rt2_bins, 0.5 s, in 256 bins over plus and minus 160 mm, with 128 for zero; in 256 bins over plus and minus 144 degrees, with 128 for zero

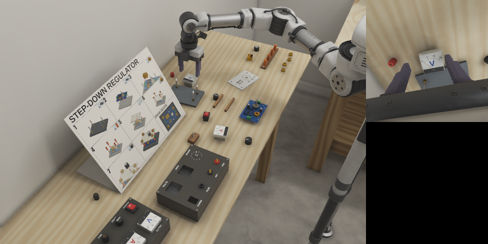R 827 137 60, 1 0 -100, -98 -18 -1, 68. Base. Camera 43 1054 930, 48 -53 -70, -76 -65 -4

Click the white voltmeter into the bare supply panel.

0 123 132 111 128 128 128 97 128 128 128
